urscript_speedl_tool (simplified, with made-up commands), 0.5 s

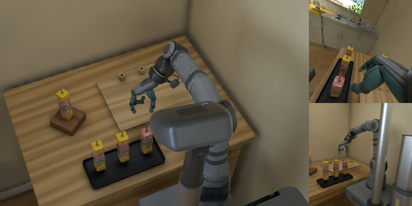R -17 1165 884, 3 93 -37, -100 1 -7, 26, tips 13 13 104, 12 66 105, 6 36 59. Base. Camera 1368, 1 79 62, 100 -2 0

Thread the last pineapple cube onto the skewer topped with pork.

speedl(in_tool([-0.138, -0.092, -0.132, -0.44, 0.01, 1.12]), a=5)
rq_move(172)
set_thumb([0.000, 0.000, 0.000])
set_index([0.000, 0.000, 0.000])
set_middle([-0.001, 0.000, 0.003])
set_base([0.000, 0.000, 0.000])
